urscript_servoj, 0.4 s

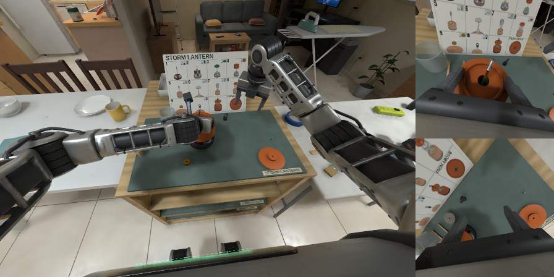R joints 54 25 -36 83 39 -108 -118, 558 -222 979, 21 -6 -98, -55 -84 -6, 82. L joints 63 20 -88 102 9 -70 -102, 528 -21 941, 79 -21 -57, -26 -97 0, 91. Torso joints 459. Base. Head -6 51. Camera 116 -8 1327, 63 -7 -78, -11 -99 0
servoj([0.9480, 0.4310, -0.6226, 1.4469, 0.6788, -1.8860, -2.0621]) # right
rq_move(64) # right
servoj([1.0917, 0.3463, -1.5421, 1.7733, 0.1646, -1.2221, -1.7764]) # left
rq_move(43) # left
set_torso([0.459])
set_base([0.000, 0.000, 0.0000])
set_head([-0.1067, 0.8900])

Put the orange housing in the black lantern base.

servoj([1.0780, 0.3446, -1.5510, 1.7592, 0.1467, -1.2072, -1.7681]) # left
rq_move(66) # left
